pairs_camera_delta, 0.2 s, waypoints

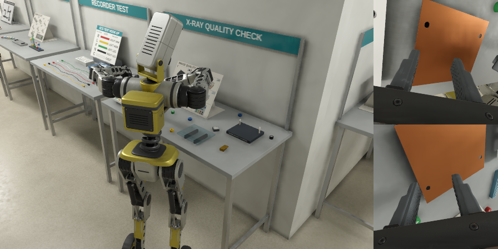R -208 -124 2049, -23 51 83, -61 -74 29, 45. L -322 -179 2149, 47 85 22, 61 -13 -78, 45. Base. Camera 984, 0 -87 -49

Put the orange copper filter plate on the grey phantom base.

R: position x=+0 y=+1 z=+1 | L: position x=+0 y=+0 z=+0 rotation rx=-0.1 ry=+0.0 rz=+0.0 | base forward=+0 left=+0 turn_left=+0.0
